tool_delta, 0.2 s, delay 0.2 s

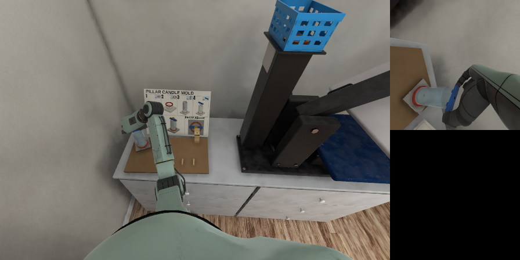R -334 647 575, -19 82 53, -94 1 -35, 49, tips 20 9 149, 20 100 147, 8 54 76, -14 51 68. Base. Camera 814, 0 75 66, 100 0 0

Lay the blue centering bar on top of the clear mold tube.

R507502513504498500485t501515499i501487499m500500500r500500500 B500500500
